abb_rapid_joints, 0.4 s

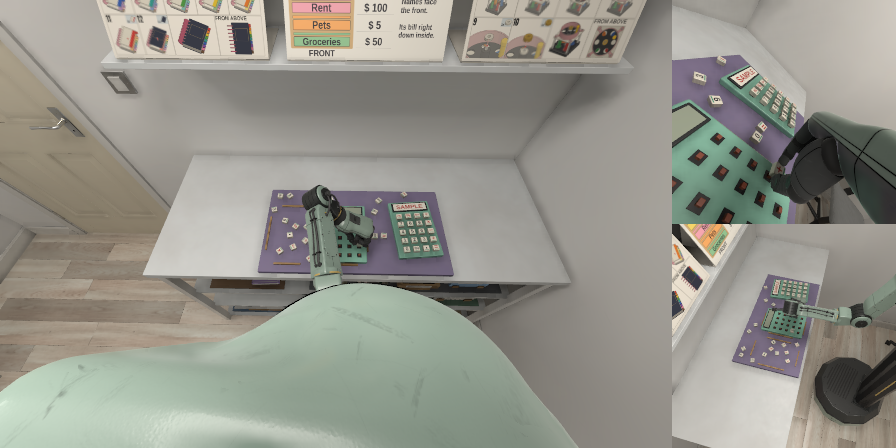R joints -26 16 83 -43 -111 88, 544 78 920, -12 -12 -99, 25 -96 9, 6, tips 20 38 149, 21 74 150, 8 53 76, -14 52 67. Torso joints 788. Base. Camera 96 22 1754, 50 16 -85, 31 -95 0
MoveAbsJ [-26.4,16.2,82.8,-42.5,-111.0,87.7], vmax, fine, tool0;
g_MoveTo 6.4;
Set_thumb [19.6,38.0,148.7];
Set_index [21.0,73.6,150.0];
Set_middle [8.3,53.5,76.0];
Set_ring [-13.7,51.7,67.0];
Set_torso [788.2];
Set_base [0.0,0.0,0.0];

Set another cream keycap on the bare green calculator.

MoveAbsJ [-26.5,15.9,82.1,-42.4,-110.1,88.1], vmax, fine, tool0;
g_MoveTo 0.0;
Set_thumb [20.7,43.0,146.7];
Set_index [22.0,68.6,148.0];
Set_middle [8.3,54.1,76.4];
Set_ring [-13.7,51.7,68.0];
